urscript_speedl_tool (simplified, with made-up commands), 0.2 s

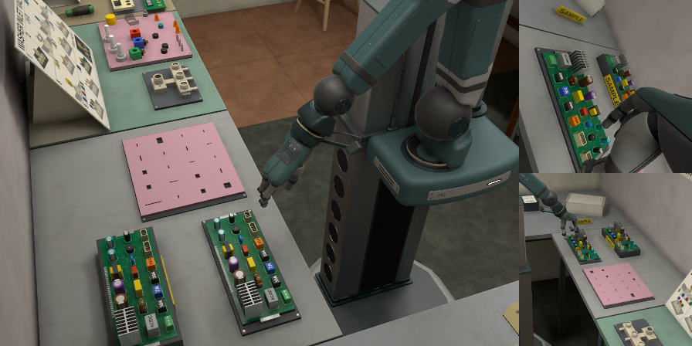R 32 781 802, -14 97 22, -74 5 -67, 34, tips 15 13 124, 15 80 126, 7 44 75. Base. Camera 909, 0 67 74, 100 0 0

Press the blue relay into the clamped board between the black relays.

halt
